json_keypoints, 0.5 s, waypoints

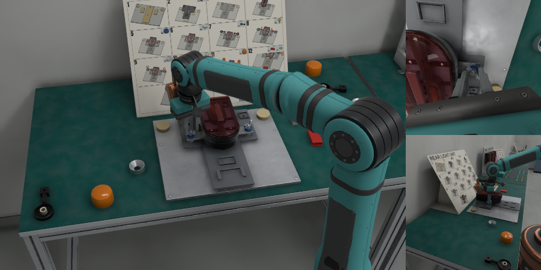R 591 272 73, 0 -1 -100, -26 97 -1, 24. Base. Camera -447 483 1035, 71 -17 -68, -23 -97 1
{"arm": {"points": [591.6, 272.3, 192.5, 597.0, 250.4, 72.7, 585.5, 292.8, 72.4]}, "base": [0.0, 0.0, 0.000]}

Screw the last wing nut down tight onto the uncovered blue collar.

{"arm": {"points": [590.6, 271.6, 192.4, 594.5, 256.7, 72.4, 586.5, 286.2, 72.4]}, "base": [0.0, -0.1, 0.000]}
